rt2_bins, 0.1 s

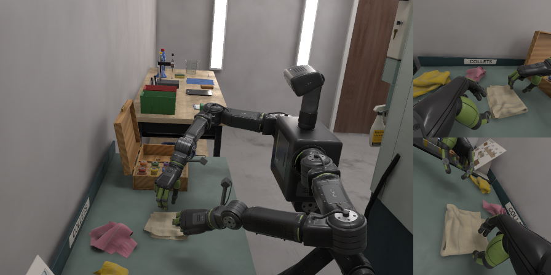R 516 57 63, 2 7 -100, 56 83 7, 40, tips 15 19 124, 24 74 125, 6 75 125, -10 41 66, -22 39 59. L 443 250 112, 8 -70 -70, -100 -6 -6, 32, tips 15 -23 124, 24 -71 125, 6 -70 125, -10 -41 66, -21 -40 59. Base. Camera 484 1286 792, -7 -93 -35, -100 5 7

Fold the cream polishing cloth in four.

0 128 126 127 126 125 133 148 128 128 128 128 128 128 128 128 128 128 128 128 128 128 128 128 128 128 128 128 128 168 128 128 128 128 128 128 128 128 128 128 128 128 128 128 128 128 128 128
